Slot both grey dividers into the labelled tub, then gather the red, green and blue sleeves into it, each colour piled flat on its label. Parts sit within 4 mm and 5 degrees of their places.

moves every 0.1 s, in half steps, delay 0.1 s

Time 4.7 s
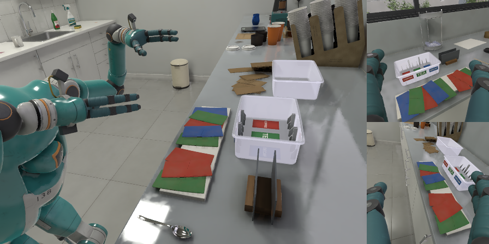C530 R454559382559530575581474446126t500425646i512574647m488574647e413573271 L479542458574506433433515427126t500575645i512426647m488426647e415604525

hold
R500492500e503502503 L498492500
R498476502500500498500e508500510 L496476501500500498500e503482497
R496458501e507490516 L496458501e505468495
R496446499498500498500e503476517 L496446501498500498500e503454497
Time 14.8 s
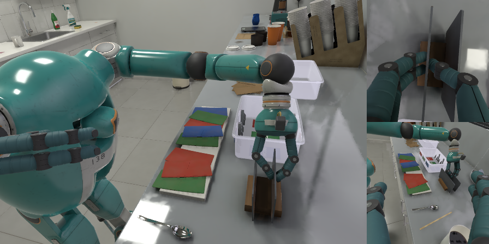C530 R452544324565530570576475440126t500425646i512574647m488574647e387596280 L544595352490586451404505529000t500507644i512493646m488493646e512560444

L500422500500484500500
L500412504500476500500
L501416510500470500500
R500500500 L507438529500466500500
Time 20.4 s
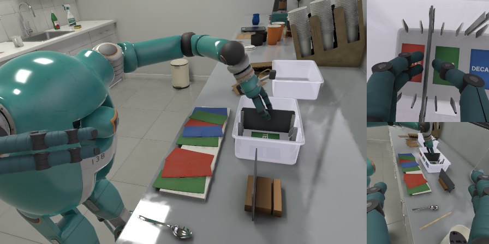C530 R452543324565530570576475440126t500425646i512574647m488574647e387596280 L563598425550586491472506404012t500515645i512486646m488485646e506555499

L500462500500502500500
L497446494500510500500
L494438485500518500500t500501500
L489446474500528502500
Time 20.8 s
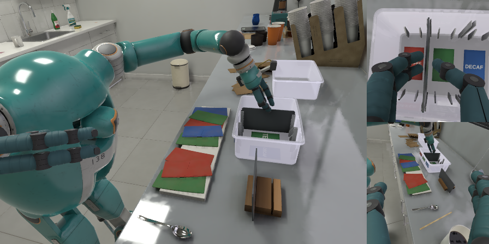C530 R452543324565530570576475440126t500425646i512574647m488574647e387596280 L563589424549586488467506406013t500515645i512486646m488485646e507552499

L486460466500534502500
L483474458500538500500t500497499i500502499m500502499
L480484451500538500500t500499500i500500501m500500501
L479488445500538500500t500499500i500501500m500501500
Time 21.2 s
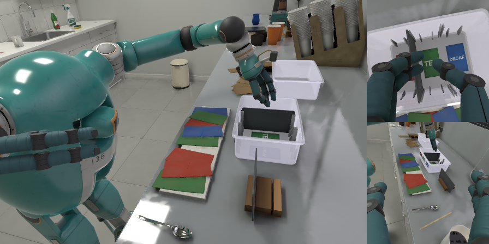C530 R452543324565530570576475440126t500425646i512574647m488574647e387596280 L560582417545586478447506415013t500516645i512486646m488486646e507549498

L479492445500536500500t500496499i500504499m500504499
L479494445498536502500t500501501i500499500m500499500
L477494443498538502500m500499500
L479494445500538500500i500498501m500498501
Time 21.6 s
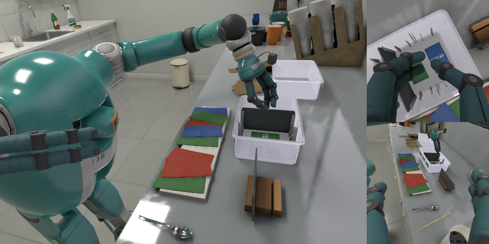C530 R452543324565530570576475440126t500425646i512574647m488574647e387596280 L554579403536586465424505436009t500514645i512487646m488487646e509549492

L477496443500536500500
L477498441500536500500
L477500441500538500500
L477502441500538500500
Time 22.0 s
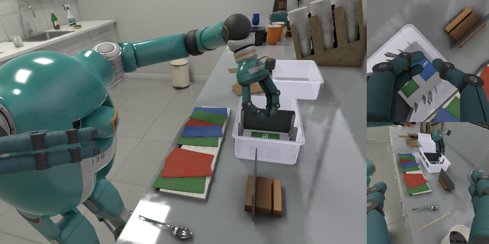C530 R452543324565530570576475440126t500425646i512574647m488574647e387596280 L549579391525587457409506459013t500516645i512486647m488485647e512551485

L477504441500536502500
L477506439500536502500
L476508437498538500500
L474510436498538500500
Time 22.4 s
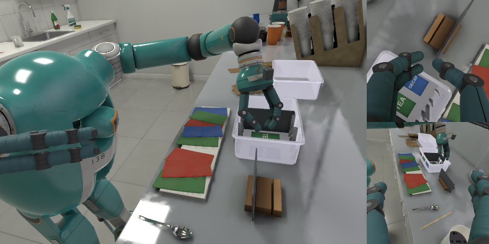C530 R452543324565530570576475440126t500425646i512574647m488574647e387596280 L543579377511587451401505487013t500516645i512486647m488485647e514552474

L475510439500536500500
L476510437500536500500
L476508437500536500500
L480508447500530500500
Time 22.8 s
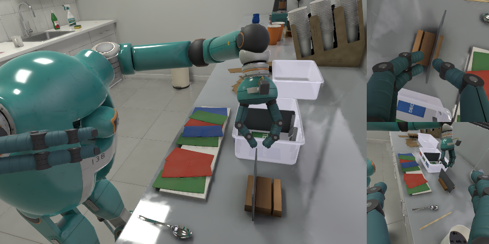C530 R452543324565530570576475440126t500425646i512574647m488574647e387596280 L537582363497586450401505515013t500516645i512486647m488485647e515554461

L485506460500524500500
L491504479500514500500
L497502494
hold
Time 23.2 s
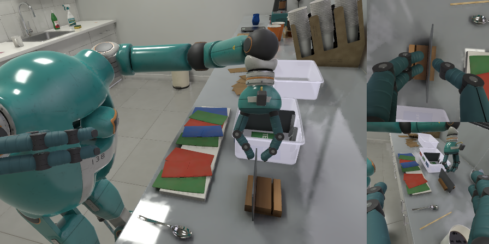C530 R452543324565530570576475440126t500425646i512574647m488574647e387596280 L534583356489587451405505529013t500516645i512486647m488485647e514554451

hold
L498518502
L496536503
L498548504
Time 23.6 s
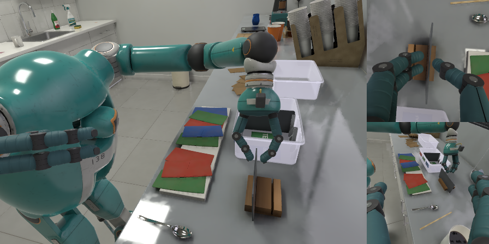C530 R452543324565529570576475440126t500425646i512574647m488574647e387596280 L534585356490587451405505529013t500516645i512486647m488485647e514555451

L498548502
L498546500
L500538500
L500522500
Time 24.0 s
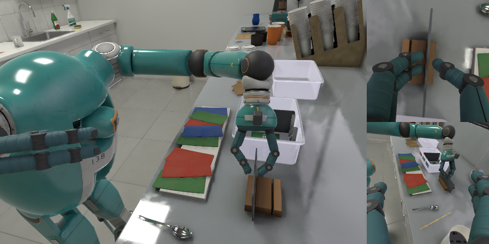C530 R452543324565530570576475440126t500425646i512574647m488574647e387596280 L534595356490586451404505529013t500516645i512486647m488485647e514561453

hold
hold
Lt500496500i500505500m500505500
Lt500495500
Lt500495500i500506500m500506500
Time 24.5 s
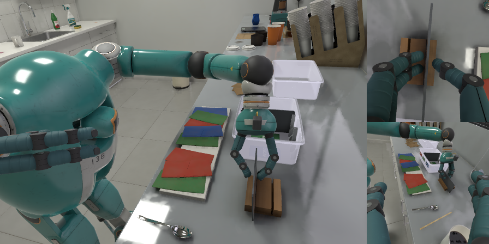C530 R452543324565530570576475440126t500425646i512574647m488574647e387596280 L534597356490586451404505529011t500515645i512487647m488486647e514562454

Lt500495500i500506500m500506500
Lt500495500i500506500m500501500
Lt500495500i500502499
Lt500492496i500507496m500508496
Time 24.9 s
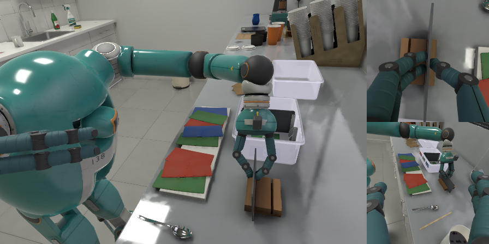C530 R452543324565530570576475440126t500425646i512574647m488574647e387596280 L534597356490586451404505529001t500509646i512492648m488491647e514562454

L500502500t500484491i500514493m500516493
Lt500478486i500520490m500521490
Lt500479487
Lt500479487i500519490
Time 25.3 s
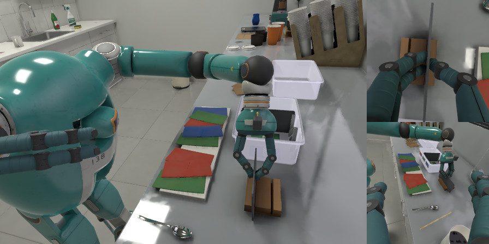C530 R452543324565530570576475440126t500425646i512574647m488574647e387596280 L534597356490586451404505529000t500507645i512493646m488493646e514562454

hold
hold
L500482500
L500460500
L500434500500490500500
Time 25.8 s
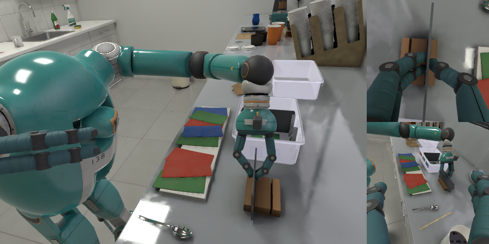C530 R452544324565530570576475440126t500425646i512574647m488574647e387596280 L534596356490586451404505529000t500507645i512493646m488493646e514562453

L500420500500480500500
L500416504500474500500
L503426510500470500500
L509450523500466500500
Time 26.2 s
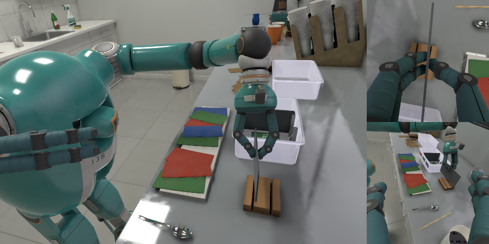C530 R452543324565529570576475440126t500425646i512574647m488574647e387596280 L534580357496587450402505517000t500507645i512493646m488493646e514553454

L514476536500464500500
L517490542500464500500
L519498545500464500500
L519498545500462500500
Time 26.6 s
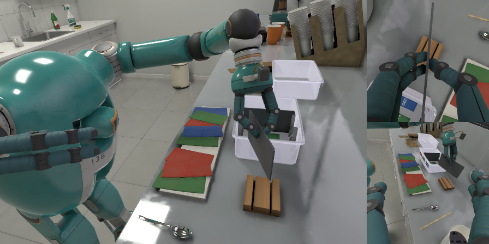C530 R452543324565530570576475440126t500425646i512574647m488574647e387596280 L537573364509587451401505490000t500507645i512493646m488493646e514548461

L519498545500462500500
L519500545500462500500
L519502545500464500500
L519500545500464500500
